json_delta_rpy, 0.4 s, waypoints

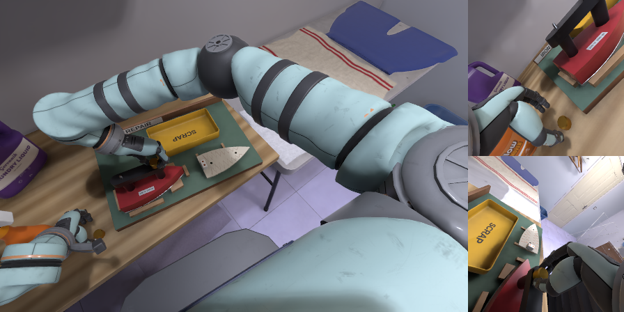R 410 -6 136, 0 0 -100, -44 -90 0, 15, tips 13 25 104, 17 53 105, 3 52 105. L 359 200 46, -1 0 -100, -100 2 1, 47, tips 12 -10 104, 18 -69 106, 3 -69 105. Base. Camera 88 -32 620, 43 -27 -86, -49 -87 3

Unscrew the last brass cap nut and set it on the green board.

{"right": {"position": {"x": -1.3, "y": -0.9, "z": -0.3}, "rotation": {"roll": -0.1, "pitch": 0.3, "yaw": 47.3}, "grip": 0.00, "thumb": {"thumb_x": 1.9, "thumb_y": 20.8, "thumb_z": -7.1}, "index": {"index_x": -0.3, "index_y": -13.5, "index_z": -4.5}, "middle": {"middle_x": 0.3, "middle_y": -3.0, "middle_z": -1.3}}, "left": {"position": {"x": 0.1, "y": -0.5, "z": 0.5}, "grip": 0.60, "thumb": {"thumb_x": 0.1, "thumb_y": 1.3, "thumb_z": -0.1}, "index": {"index_x": 0.0, "index_y": -0.9, "index_z": 0.0}, "middle": {"middle_x": 0.0, "middle_y": -0.7, "middle_z": -0.1}}}
